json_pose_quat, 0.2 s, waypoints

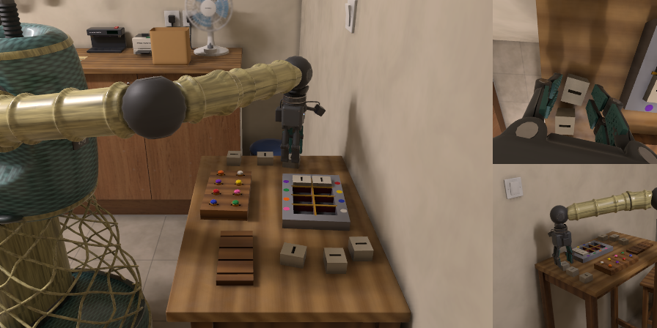R 731 246 43, 0 -1 -100, 11 -99 1, 55. Camera 1008 -863 571, -31 84 -45, 94 35 0
{"arm": {"position": [0.731, 0.246, 0.043], "rotation": [0.003, 0.998, 0.057, 0.000], "gripper": 0.055}}

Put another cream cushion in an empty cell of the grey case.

{"arm": {"position": [0.731, 0.246, 0.039], "gripper": 0.032}}
